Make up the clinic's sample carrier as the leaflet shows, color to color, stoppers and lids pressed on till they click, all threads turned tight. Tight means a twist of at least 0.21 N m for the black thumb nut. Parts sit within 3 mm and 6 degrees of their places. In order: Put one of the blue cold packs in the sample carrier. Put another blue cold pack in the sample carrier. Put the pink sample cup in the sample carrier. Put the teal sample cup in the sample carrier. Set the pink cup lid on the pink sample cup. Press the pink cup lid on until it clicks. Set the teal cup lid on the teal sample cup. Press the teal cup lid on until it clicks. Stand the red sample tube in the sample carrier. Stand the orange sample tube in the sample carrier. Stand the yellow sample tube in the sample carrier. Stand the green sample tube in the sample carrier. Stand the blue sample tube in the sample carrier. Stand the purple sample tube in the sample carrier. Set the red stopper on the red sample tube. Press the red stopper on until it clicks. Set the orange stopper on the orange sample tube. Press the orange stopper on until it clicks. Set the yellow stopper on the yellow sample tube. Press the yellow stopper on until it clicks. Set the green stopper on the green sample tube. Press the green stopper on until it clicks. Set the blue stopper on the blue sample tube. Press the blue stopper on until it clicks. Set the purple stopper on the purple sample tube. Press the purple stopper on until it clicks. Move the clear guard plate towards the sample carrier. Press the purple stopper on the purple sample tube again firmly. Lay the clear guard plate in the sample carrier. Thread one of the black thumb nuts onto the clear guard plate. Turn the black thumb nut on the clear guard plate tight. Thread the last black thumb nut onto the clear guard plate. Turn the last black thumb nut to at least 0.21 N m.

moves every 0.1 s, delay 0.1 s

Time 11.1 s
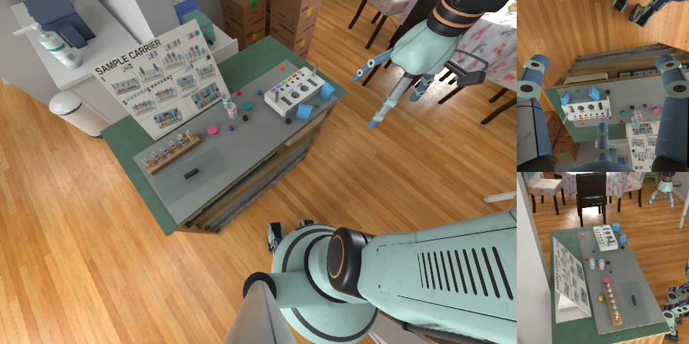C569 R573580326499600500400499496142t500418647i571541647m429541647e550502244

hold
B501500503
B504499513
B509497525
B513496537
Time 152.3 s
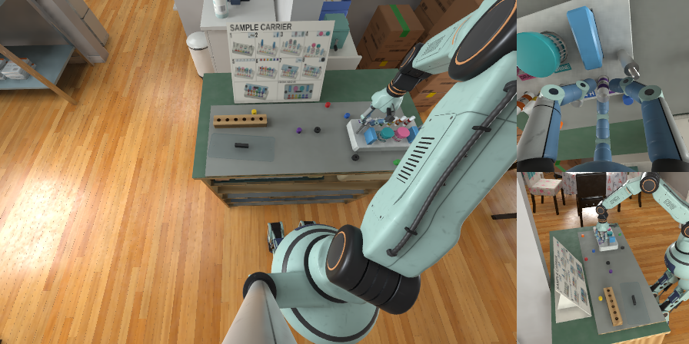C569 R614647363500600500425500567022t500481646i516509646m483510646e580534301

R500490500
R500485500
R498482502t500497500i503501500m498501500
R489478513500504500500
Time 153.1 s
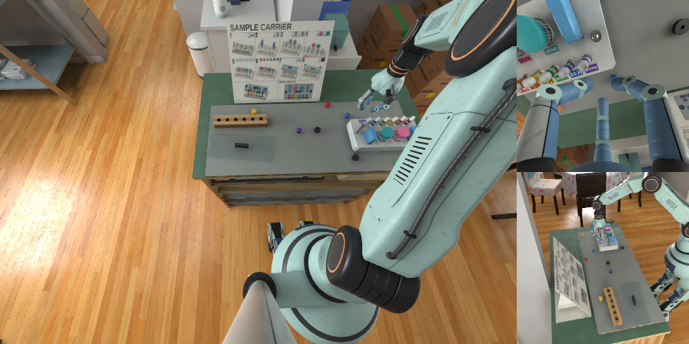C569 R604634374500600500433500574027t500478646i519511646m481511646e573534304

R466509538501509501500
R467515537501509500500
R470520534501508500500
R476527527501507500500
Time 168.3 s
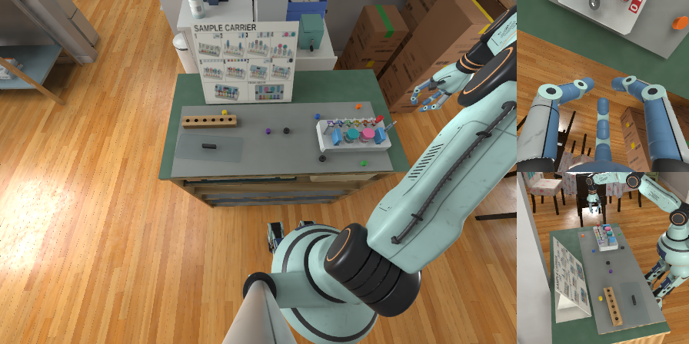C569 R651629370500600500508500600027t500478647i519511646m482511647e598550304

R462505531500494500500
R462508531500494500500
R463511530500494500500
R464515529500494500500
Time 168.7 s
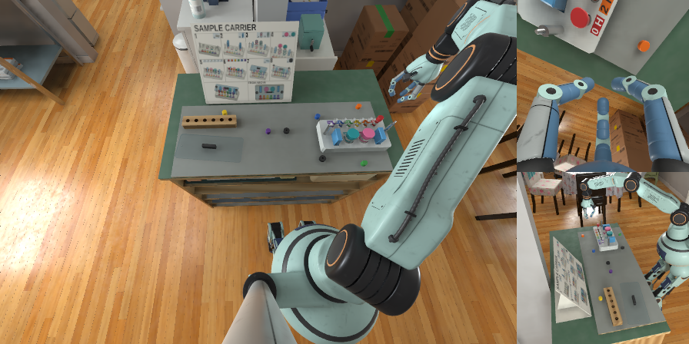C569 R635633384500600500499500600027t500478647i519511646m482511647e591554310

R466521528500494500500
R469528525500494501500
R476532519501495501500
R484533513501496500500
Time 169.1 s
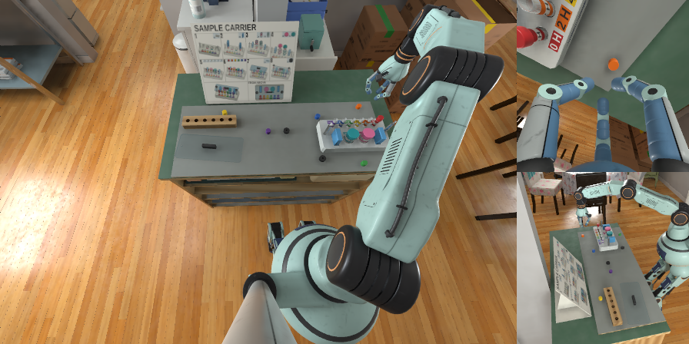C569 R622644394500600500490500599027t500478647i519511646m482511647e586563317

R491529507501496500500
R497522503500497500500
R499511500
R500503500
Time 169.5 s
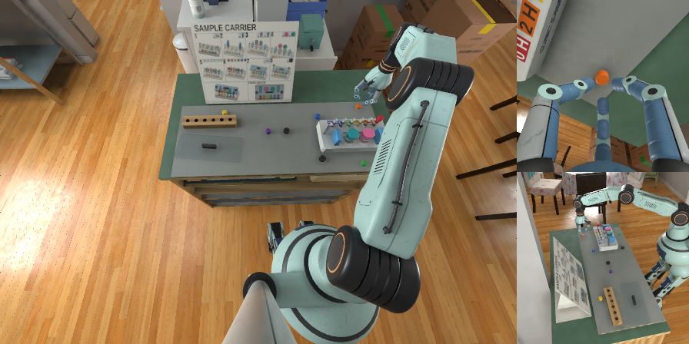C569 R619654396500600499486501599027t500478647i519511646m482511647e585569320

R500500500
hold
R500501500
R500507499
R500514498
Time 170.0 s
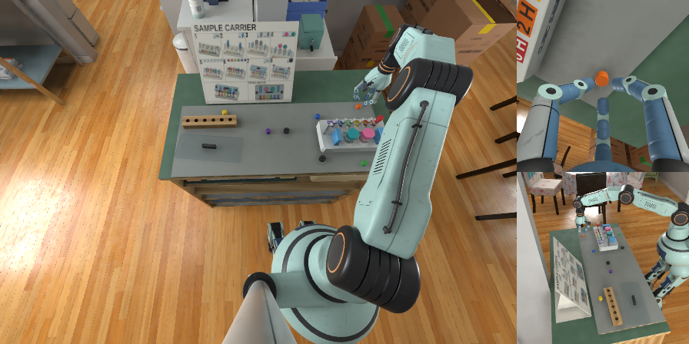C569 R619655396500600500486500599027t500478647i519511646m482511647e586569320

R500516499
R500515500
R500511500
R500508500
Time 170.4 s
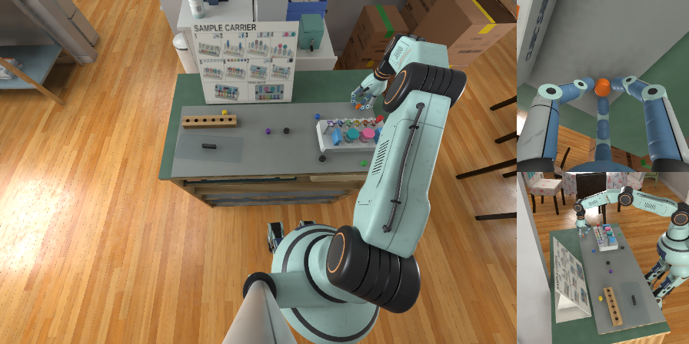C569 R619661396500600500486500599027t500478647i519511646m482511647e586572320

hold
hold
Rt500505500i496498500m504497500
hold
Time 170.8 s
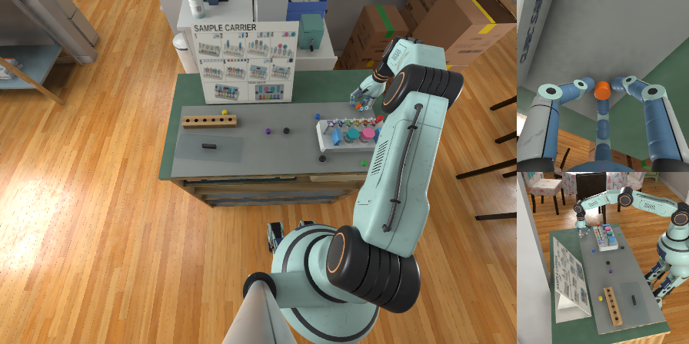C569 R619662396500600500486500599026t500479647i518511646m482511647e586573321

Rt500505500i496498500m505497500
Rt500506500i496498500m505497500
Rt500502499i499499499m502499499
Rt500504498i495497498m506497497
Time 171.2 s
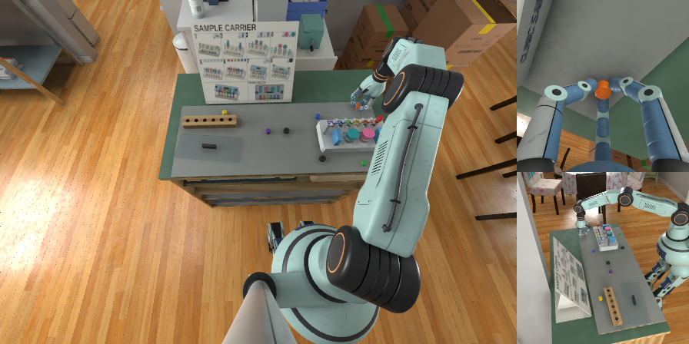C569 R619662396500600500486500599019t500483648i516509647m485509648e586573321

Rt500507496i491495495m509494494
hold
hold
Rm508495496
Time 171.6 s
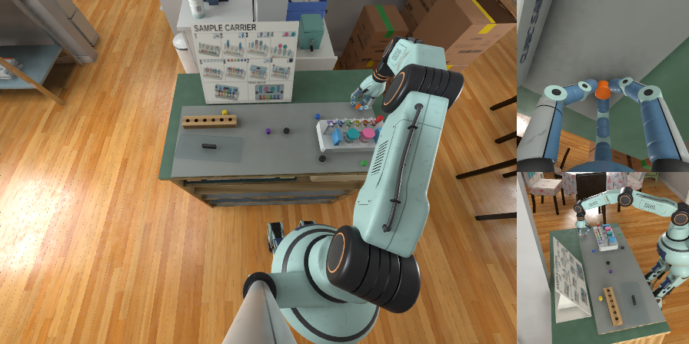C569 R619662396500600500486500599017t500483647i515509646m486508646e586573321

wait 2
R500497500
R500493500
R500486499
R500479497
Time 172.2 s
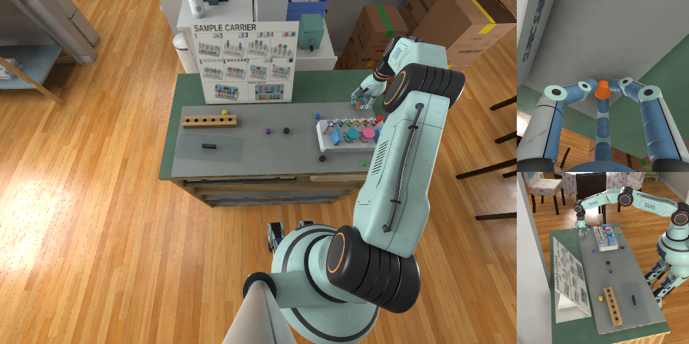C569 R619660396500600500486500599017t500483647i515509646m486508646e586571320

R499469492
R498462486
R497462478
R496468470
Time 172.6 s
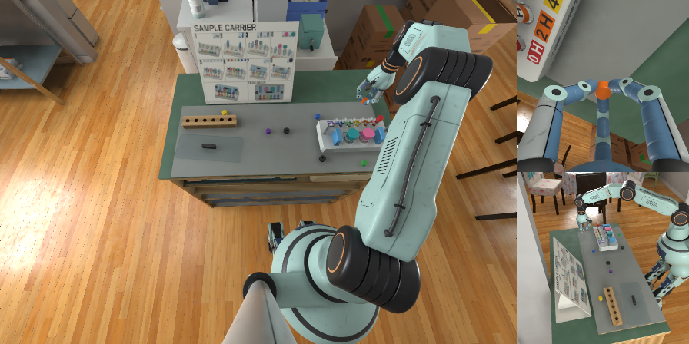C569 R619646391500600500486500599017t500483647i515509646m486508646e584555314

R495475463
R494482459
R494488460
R495493463
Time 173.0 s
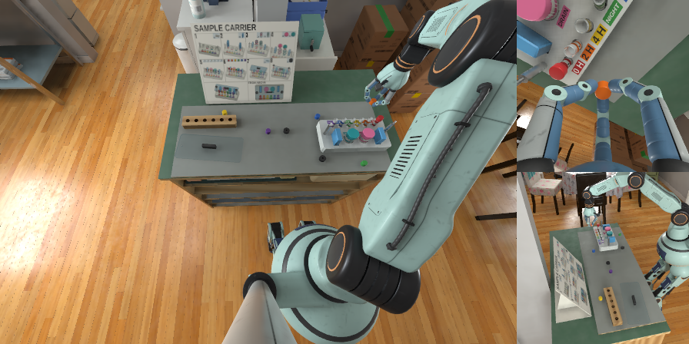C569 R616636375500600501486500599017t500483647i515509646m486508646e580536303

R496497471
R497499480
R499500490
R500500497
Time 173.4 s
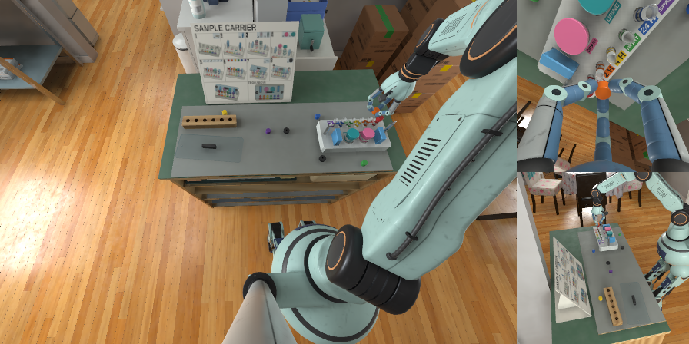C569 R615634363500600500486500599017t500483647i515509646m486508646e578529297

hold
hold
hold
R500501500
R500503500
